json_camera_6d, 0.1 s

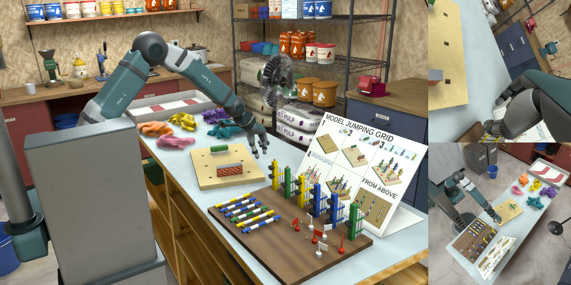R 178 39 1328, 23 95 19, 65 -30 70, 20, tips 16 22 124, 15 70 125, 6 43 74. Base. Camera 684, -7 -93 -37
{"arm": {"position": [0.178, 0.039, 1.328], "rotation": [-0.725, 0.031, 0.688, 0.651, -0.296, 0.699], "gripper": 0.020, "thumb": [0.016, 0.022, 0.124], "index": [0.015, 0.070, 0.125], "middle": [0.006, 0.043, 0.074]}, "base": [0.000, 0.000, 0.000]}

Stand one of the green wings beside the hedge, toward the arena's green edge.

{"arm": {"position": [0.208, 0.047, 1.273], "rotation": [-0.634, -0.047, 0.772, 0.756, -0.251, 0.605], "gripper": 0.019, "thumb": [0.015, 0.023, 0.124], "index": [0.015, 0.070, 0.126], "middle": [0.006, 0.043, 0.075]}, "base": [0.000, 0.000, 0.000]}
